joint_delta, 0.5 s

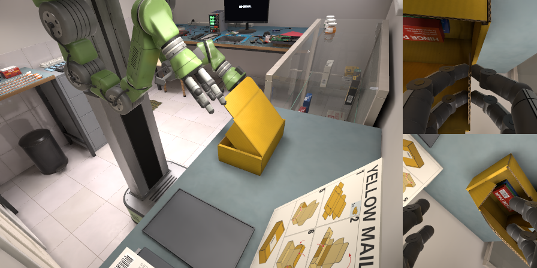R joints -6 -10 63 96 69 -157 -67, 530 -148 249, 54 7 -84, -67 64 -38, 93, tips 19 -55 147, 18 54 147, -18 55 147, -18 -55 147. L joints -20 -25 48 98 9 -87 -44, 566 96 133, 78 1 -63, -5 100 -3, 0, tips 18 6 147, 18 -7 147, -18 -7 146, -18 7 146. Torso joints 728. Base. Camera 818 -584 544, -48 63 -61, 83 54 -10

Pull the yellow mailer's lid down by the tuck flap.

R469714565108747410212501t500500500i500501500m500501500r500499500 L500500498500499503499500t500491496i500513494m500513494r500488494 B500500500
